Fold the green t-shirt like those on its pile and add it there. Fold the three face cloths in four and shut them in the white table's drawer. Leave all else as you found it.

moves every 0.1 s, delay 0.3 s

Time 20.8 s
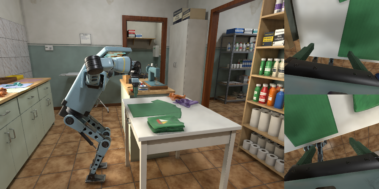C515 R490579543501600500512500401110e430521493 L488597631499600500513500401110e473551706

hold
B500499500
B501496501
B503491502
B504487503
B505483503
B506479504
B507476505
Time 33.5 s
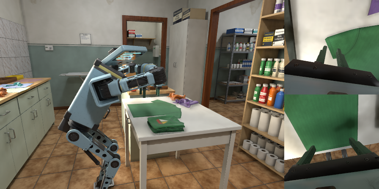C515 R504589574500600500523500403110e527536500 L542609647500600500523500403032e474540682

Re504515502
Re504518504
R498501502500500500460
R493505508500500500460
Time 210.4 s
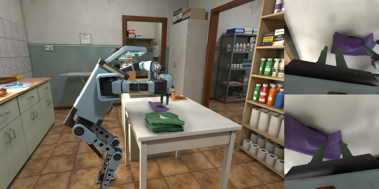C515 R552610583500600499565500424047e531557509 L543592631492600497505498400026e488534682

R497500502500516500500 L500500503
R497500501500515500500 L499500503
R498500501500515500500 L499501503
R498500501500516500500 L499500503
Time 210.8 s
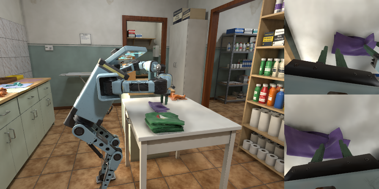C515 R551610583500600499544500410047e531556509 L542592632492600498505498400026e487534683

R497500502500516500500 L499500503
R497500502500515500500 L499500504
R498500502500515500500e500497501 L499500504
R498500502500516500500 L499500503
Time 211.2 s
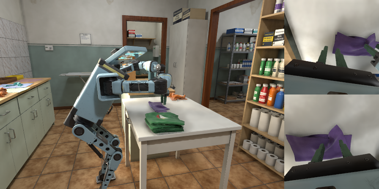C515 R550610584500600500522500402047e532556510 L542592633492600497505498400026e487534684

R497500502500516500500 L499500503
R497500502500516500500 L500500504
R497501502500516500500 L500500505
R497503502500515500500 L499500505
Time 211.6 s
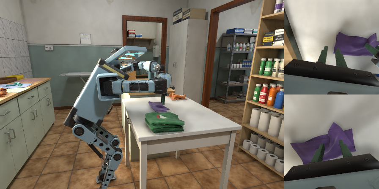C515 R549610585500600500498500400047e532556510 L541592635492600498505498400026e486534685

R496503502500515500500 L498500505
R496504502500516500500 L499500504
R496504503500515500500e500498501 L499500504
R497504502500512500500 L499500504
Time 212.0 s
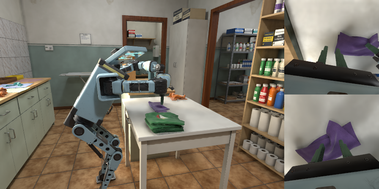C515 R547611586500600500474499404047e532556511 L541592637492600497505498400026e485534687

R498502502500509500500 L499500503
hold
hold
hold
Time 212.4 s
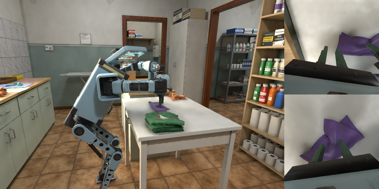C515 R546612587499600500456499410047e532556511 L541592638492600497505498400026e485534688

R499513496
R499525493500500499500
R499519495
hold
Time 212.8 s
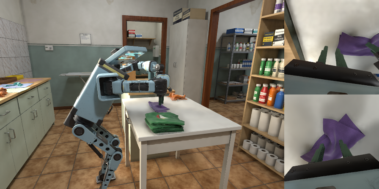C515 R545616586500600499455499411047e532557511 L541592639492600497505498400026e485534688

R500500500
R500500500
R500500500501500500497
hold
R500500500500500500500
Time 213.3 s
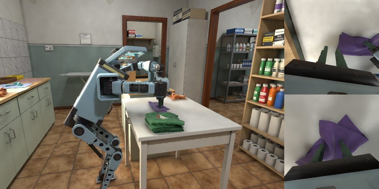C515 R545619585500600500455500411047e532560510 L541592639492600497505498400026e485534688

R500500500500500500497
hold
R500500500500500500497
hold
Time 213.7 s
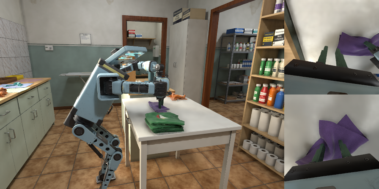C515 R545619585500600500455500411041e532560509 L541592638492600498505498400026e485534688

R500500500500500500497
hold
R500500500500500500497
hold
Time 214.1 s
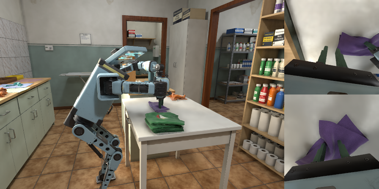C515 R545619585500600500455500411035e532560509 L541592638492600498505498400026e485534688

R500500500500500500497
hold
R500500500500500500497
hold
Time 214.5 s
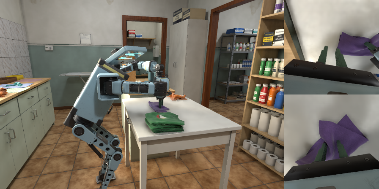C515 R545619585500600500455500411030e532560509 L541592638492600498505498400026e485534688

R500500500500500500497
hold
R500500500500500500497
hold
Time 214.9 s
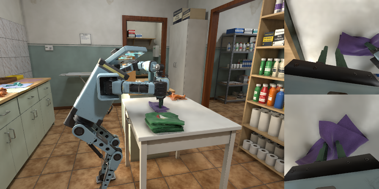C515 R545619585500600500455501411024e532560509 L541592638492600498505498400026e485534688

R500500500500500500497
hold
R500500500500500500497
hold
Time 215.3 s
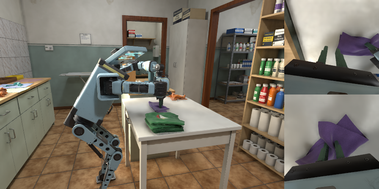C515 R545619585500600500455501411018e532560509 L541592638492600498505498400026e485534688

R500500500500500500497
hold
R500500500500500500497
hold
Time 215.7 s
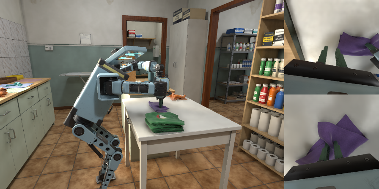C515 R545619585500600500455501411012e532560509 L541592638492600498505498400026e485534688

R500500500500500500497
hold
hold
hold
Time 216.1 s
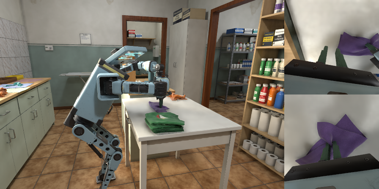C515 R545619585500600500455501411006e532560509 L541592638492600498505498400026e485534688

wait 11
R499496500500498500497
R498491500499496500500
R497487499499493500500
R495484499500491500500
R495485498500491501500
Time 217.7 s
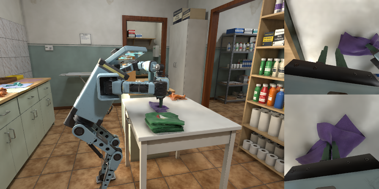C515 R545617585500600500457500410005e532559509 L541592638492600498505498400026e485534688

R496488498500491501500
R496491498500490500500
R496494498500489500500
R495495498500489500500e499493498
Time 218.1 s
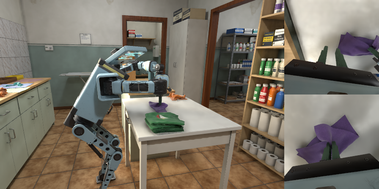C515 R543611584500600500470500405005e531556508 L541592638492600498505498400026e485534688

R495495498499490500500e499493498
R495495499500490500500
R495497499500489500500
R496496498500489500500
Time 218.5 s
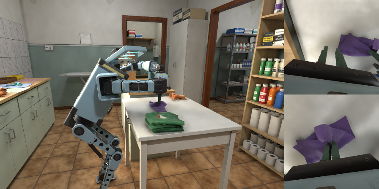C515 R541608584500600500486500401005e531554507 L541592638492600498505498400026e484534688

R496496498500490500500
R495497498500490500500
R495498497500490500500
R495498497500490500500
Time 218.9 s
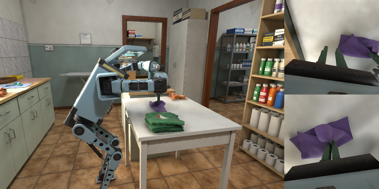C515 R539607583500600500502500400005e531554506 L541592638492600498505498400026e485534688

R495499498500490501500
R496499498500491501500
R498500499500494500500
R499500499
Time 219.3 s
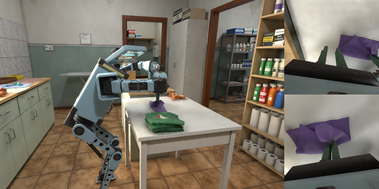C515 R537606582500600500517500401005e530554505 L541592638492600498505498400026e485534688

R499500500500499500500
hold
hold
hold
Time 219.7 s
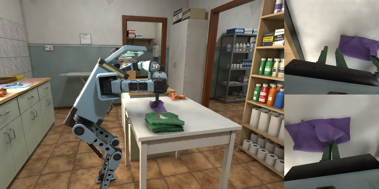C515 R536606581500600500522500403005e530554505 L541592638492600498505498400026e485534688

hold
R495500499500498500500
R490500499500495500500
R484500499500493500500
R480500498500492500500
R479500498500491500500
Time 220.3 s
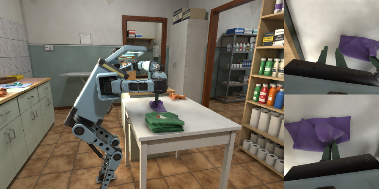C515 R534606581500600500526500403005e530554504 L541592638492600498505498400026e485534688

R480500498500490500500
R481502499500490500500
R482506499500491500500
R482511498500491501500
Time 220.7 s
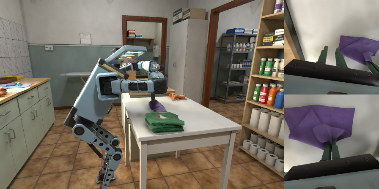C515 R525606581500600500538500408005e530554504 L541592638492600497505498400026e485534688

R483514498500491501500
R487513498500493500500
R491510499500495500500e500502502
R496506500500497500500
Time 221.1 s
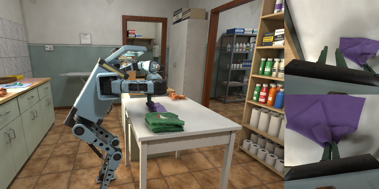C515 R517610580500600500551500414005e530557504 L541592638492600498505498400026e485534688

hold
hold
hold
hold
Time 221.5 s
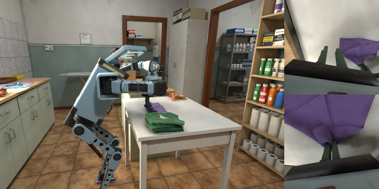C515 R515613580500600500555500416005e530558504 L541592638492600498505498400026e485534688

R499499499500500500525
R498498499
hold
R499499500
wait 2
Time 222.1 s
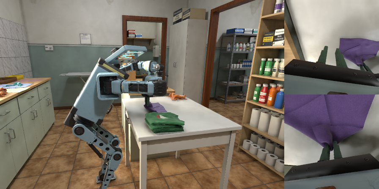C515 R514612580500600500554500416027e530557504 L541592638492600498505498400026e485534688

hold
hold
hold
R500494500499499500497 L500500500500496499503
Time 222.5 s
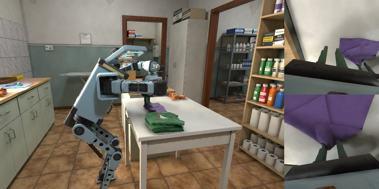C515 R514612580500600500555500416030e530557504 L541592638492600498505498400026e485534688

R500486500499498500500 L501500500501492498500
R501478500500497500500 L501500499502489498500
R502474498500496500500 L500500498502486497500
R502477498500496501500 L500499498501484496500
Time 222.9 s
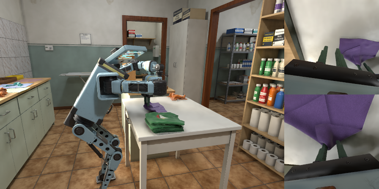C515 R514610580500600499555499417027e530556505 L541592638493600497510498400029e484533688

R503482498500495500500 L500499498501483496500
R504489498500493500500 L500501498501483498500
R505495497500491500500 L500501497501484499500
R508498496500488500500 L500501497500484500500
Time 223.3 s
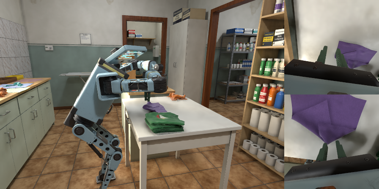C515 R515600579500600500560500420027e530551504 L541592638498600499531500405029e483532689

R510498496500487500500 L500501496500483500500e500496497
R513498495500487500500 L500502496500483500500e500493495
R515499494500487500500 L500502496500484500500e500496497
R516500493500486500500 L499503496500484500500e501499498
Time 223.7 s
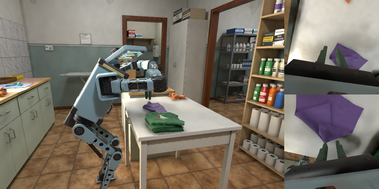C515 R518598578500600500572500431027e529551502 L541592637500600500554500416029e483530688

R518499493500486500500 L499504496500483500500e501498497
R519499493500487500500 L500504496500483500500
R519500493500487500500 L500504495499483500500
R518500494500487500500e498499494 L500504495499483500500
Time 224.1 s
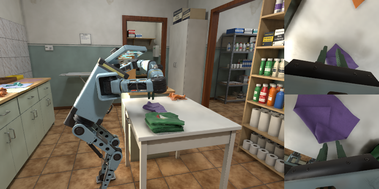C515 R524597575500600500585500447027e529552498 L541593635500600500574500433029e484529686

R518499494500487499500 L500505495500484500500
R518499494500487499500 L500505494500484500500
R516501495500487500500 L500505494500483500500
R515502496500486500500 L500506494500483500500
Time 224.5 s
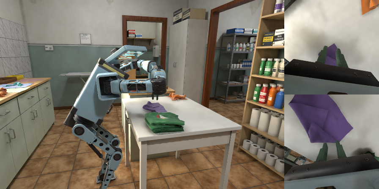C515 R533597572500600500594500466027e528552495 L541595633500600500589500454029e485529685

R514504496500486500500 L500507493500484500500
R514507496500487500500 L500509492500484500500
R514511497500487499500 L501511491500483500500
R513514497500486499500 L501513491500483500500e504499491
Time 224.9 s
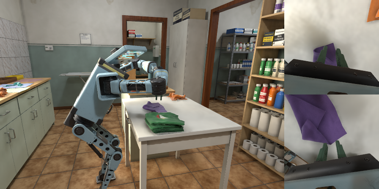C515 R540598569500600500599500489027e527554494 L541598629500600500598500482029e486529682

R512514497500487500500 L501513491499484500500
R510511498500490500500 L500510491500487500500
R508508499500493500500 L500507494500491500500
R503504500500496500500 L500504497500495500500
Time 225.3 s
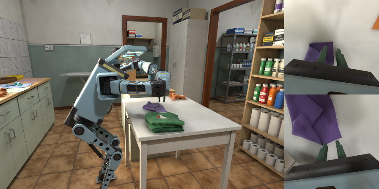C515 R546603568500600500600500507027e527557494 L541603626500600500600500504029e488529679

R501501500
R500500500
hold
R500501500 L500501500
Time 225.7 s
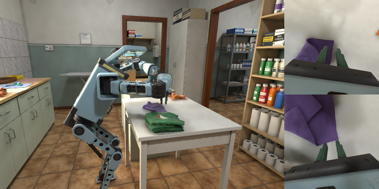C515 R548606567500600500599500516027e527558494 L541606624499600500599500516029e489529677

R501506498500499500500 L496507497500499500500
R501512496500497500500e498502494 L493514495500497499500
R501520495500496500500 L492522494500496499500
R502525496500496500500 L494528495500496500500
R501525498500497500500 L497526497
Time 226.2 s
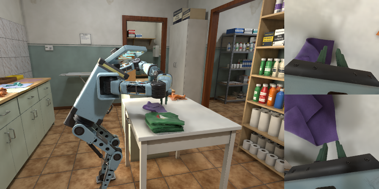C515 R549608567500600500598500517027e527559493 L540608623500600500598500518029e489530677

R500519500 L499519499500499500500
R499510500 L500510500
hold
R500500500
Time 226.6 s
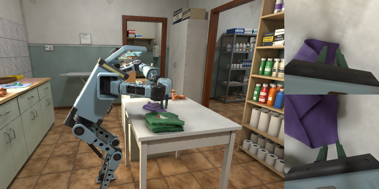C515 R549618565500600500597500522027e527564492 L538619621500600500598500522029e491535676

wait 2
R500501500 L500501500
R500503500 L500502500
R500503500 L500503500
R500503500 L500504500
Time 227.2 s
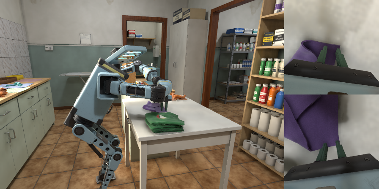C515 R549620565500600500597500522027e526564492 L537620621500600500597500522029e491536676

R500503500 L500504500
R500503500 L500503500
R500503500 L500503500500500500497
R500504500 L500504500
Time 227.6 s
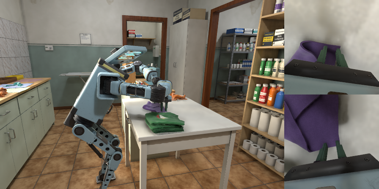C515 R549621565500600500597500522027e526565492 L537622621500600500597500522029e492537676

hold
hold
hold
R500503500500500500497 L500504500500500500497
hold
